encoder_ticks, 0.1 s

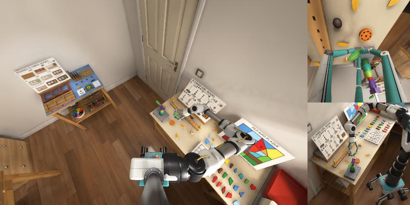R joints 65 71 -89 98 -75 52 85, 480 -237 104, 10 47 -88, -37 84 40, 18, tips 0 -19 199, 9 5 196, -15 10 199. Torso joints 418. Base. Camera 50 -10 1156, 49 1 -87, 2 -100 -1
2793,2857,1033,3161,1194,2637,3013,18,0,-19,199,9,5,196,-15,10,199,418,0,0,2048

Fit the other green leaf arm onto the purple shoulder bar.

2818,2845,1056,3195,1136,2681,2798,4,0,-13,197,9,5,196,-10,2,197,418,0,0,2048
